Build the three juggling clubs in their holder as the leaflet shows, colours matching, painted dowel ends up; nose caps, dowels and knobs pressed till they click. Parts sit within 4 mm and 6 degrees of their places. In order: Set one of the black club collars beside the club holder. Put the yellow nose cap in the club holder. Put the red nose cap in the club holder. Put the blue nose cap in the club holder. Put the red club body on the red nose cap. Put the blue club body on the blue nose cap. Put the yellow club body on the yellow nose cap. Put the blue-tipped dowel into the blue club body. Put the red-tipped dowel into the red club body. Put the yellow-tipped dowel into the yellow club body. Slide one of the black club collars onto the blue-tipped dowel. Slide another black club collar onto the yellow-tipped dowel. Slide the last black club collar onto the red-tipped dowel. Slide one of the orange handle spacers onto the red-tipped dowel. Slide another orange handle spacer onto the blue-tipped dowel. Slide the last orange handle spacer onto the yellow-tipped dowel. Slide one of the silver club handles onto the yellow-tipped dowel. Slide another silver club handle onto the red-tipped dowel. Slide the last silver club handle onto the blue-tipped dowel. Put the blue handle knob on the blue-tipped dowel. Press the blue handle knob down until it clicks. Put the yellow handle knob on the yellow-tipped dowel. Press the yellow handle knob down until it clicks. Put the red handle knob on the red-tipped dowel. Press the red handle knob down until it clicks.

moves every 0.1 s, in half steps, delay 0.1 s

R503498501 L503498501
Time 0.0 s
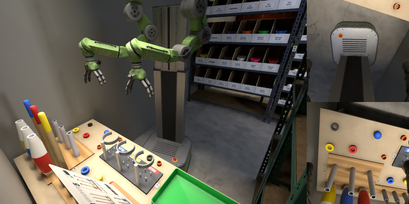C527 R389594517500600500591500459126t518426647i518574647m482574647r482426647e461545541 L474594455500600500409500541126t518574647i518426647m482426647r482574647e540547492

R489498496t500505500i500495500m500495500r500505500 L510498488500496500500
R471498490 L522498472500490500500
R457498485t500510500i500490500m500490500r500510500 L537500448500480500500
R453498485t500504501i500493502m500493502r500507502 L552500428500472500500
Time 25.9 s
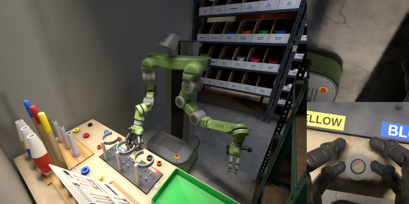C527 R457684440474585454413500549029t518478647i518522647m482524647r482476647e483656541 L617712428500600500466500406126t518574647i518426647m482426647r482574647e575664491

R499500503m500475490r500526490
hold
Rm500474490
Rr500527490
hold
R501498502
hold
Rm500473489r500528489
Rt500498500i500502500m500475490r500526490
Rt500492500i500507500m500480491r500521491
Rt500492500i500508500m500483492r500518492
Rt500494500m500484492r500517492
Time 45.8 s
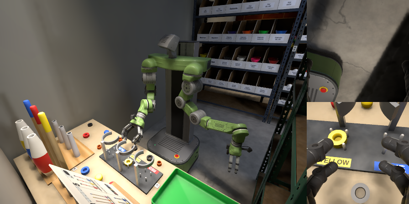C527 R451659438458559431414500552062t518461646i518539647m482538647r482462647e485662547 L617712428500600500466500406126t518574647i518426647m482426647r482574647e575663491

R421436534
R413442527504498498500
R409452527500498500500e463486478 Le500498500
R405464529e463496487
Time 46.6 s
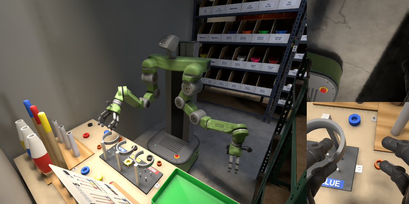C527 R412646452461560430413499549062t518461646i518539647m482539647r482461647e470658545 L617712428500600500466500406126t518574647i518426647m482426647r482574647e575663491

R413532549498496501500
R417538549500494500500
R418544551502494499500
R420546550500494500500
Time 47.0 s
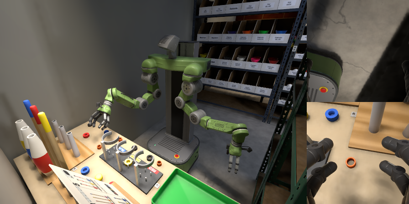C527 R393655463464560429411500545062t518461646i518539647m482539647r482461647e464660549 L617712428500600500466500406126t518574647i518426647m482426647r482574647e575663491

R422548549497496504500
R422552549495496504500
R425552548493496504500
R428552549489498505500
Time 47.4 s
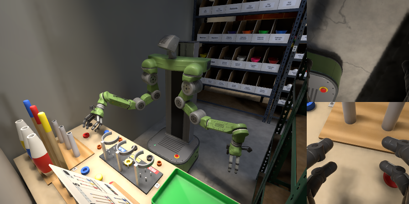C527 R376666473466557425409500541062t518461646i518539647m482539647r482461647e458663553 L617712428500600500466500406126t518574647i518426647m482426647r482574647e575663491

R435548545487500506500
R447540537487500506500
R462528527489502505500
R480514514
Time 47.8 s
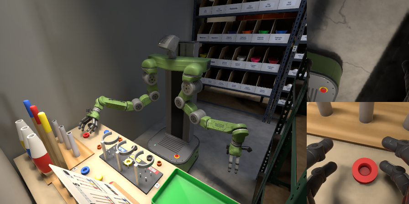C527 R364674481464549420409500541062t518461646i518539647m482539647r482461647e455667557 L617712429500600500466500406126t518574647i518426647m482426647r482574647e575663491

hold
hold
hold
hold
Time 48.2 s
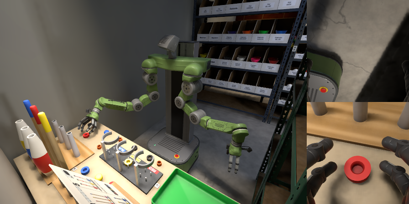C527 R364675481464549421409500541062t518461646i518539647m482539647r482461647e455667557 L617712428500600500466500406126t518574647i518426647m482426647r482574647e575663491

hold
R503500501
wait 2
R500516496t500502500i500498500m500498500r500502500
R498534492498498501500t500503500i500495500m500496500r500504500
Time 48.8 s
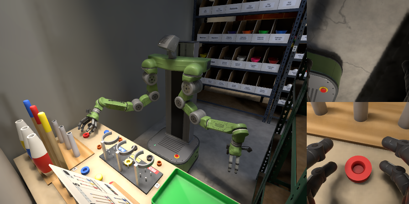C527 R364675481464548420409499541062t518461646i518539647m482539647r482461647e456668557 L617712428500600500466500406126t518574647i518426647m482426647r482574647e575663491

R499534494t500507500i500490499m500490499r500510499
R498522496496500502500t500504500i500496500m500496500r500504500
R499510498t500508500i500495500m500495500r500505500
R500504500t500505500i500496500m500496500r500504500
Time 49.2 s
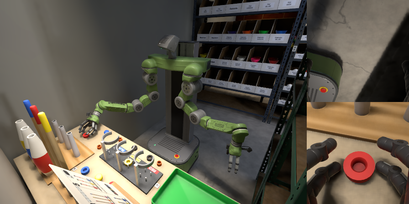C527 R363682479464547419409500541049t518467646i518532646m482532646r482468646e456670557 L617712428500600500466500406126t518574647i518426647m482426647r482574647e575663491

Rt500505500i500495500m500495500r500505500
Rt500504500i500495500m500495500r500505500
Rt500501500i500498500m500498500r500502500
Rt500504499i500494499m500493499r500507499
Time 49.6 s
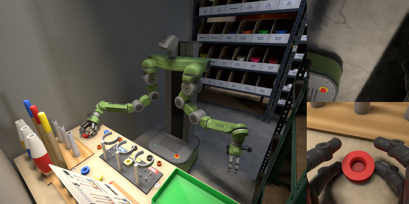C527 R363682479464547419409500541038t518473646i518527646m482529647r482471647e456670557 L617712428500600500466500406126t518574647i518426647m482426647r482574647e575663491

Rt500504499i500493498m500491498r500509498
Rt500506499i500492498m500489498r500511498
R503494501t500506499i500492498m500488497r500513497
R506474499499500498500t500497501i500505502m500497500r500503500
